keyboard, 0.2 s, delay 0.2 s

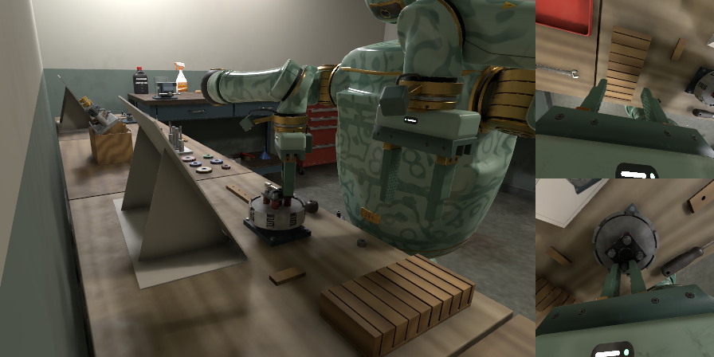R 47 241 680, 1 100 0, -8 0 100, 17. L 189 164 420, -1 100 0, -52 0 86, 60. Base. Camera 342, 1 31 95, 100 -2 0

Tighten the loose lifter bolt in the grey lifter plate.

R> s1 q26
